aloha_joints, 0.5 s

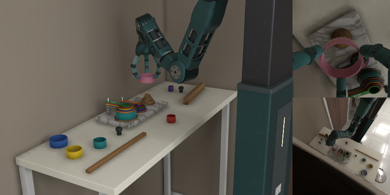R joints 8 19 115 -26 -101 -150, 480 -107 153, 0 0 -100, -63 77 0, 69, tips 0 -43 152, 38 22 152, -37 21 152. Torso joints 702. Base. Camera -588 1151 590, 62 -72 -31, -77 -64 -3
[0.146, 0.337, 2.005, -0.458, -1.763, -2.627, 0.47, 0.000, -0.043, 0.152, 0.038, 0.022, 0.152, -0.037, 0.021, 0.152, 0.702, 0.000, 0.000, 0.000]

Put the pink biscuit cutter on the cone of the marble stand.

[0.146, 0.354, 2.020, -0.461, -1.791, -2.641, 0.37, 0.000, -0.035, 0.150, 0.027, 0.015, 0.149, -0.026, 0.015, 0.150, 0.656, 0.000, 0.000, 0.000]
